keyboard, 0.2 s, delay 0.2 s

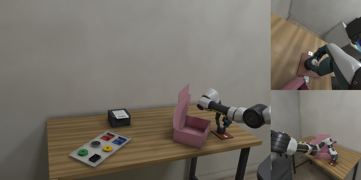R 549 655 1343, 0 100 0, 100 0 9, 17, tips 14 30 124, 23 63 125, 5 63 124, -10 43 56, -22 42 51. Base. Camera 1510, 1 32 95, 100 -4 0

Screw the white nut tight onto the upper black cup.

> a1 w1 q1 x1 thumb -3 -12 3 index 0 4 1 middle 0 4 1
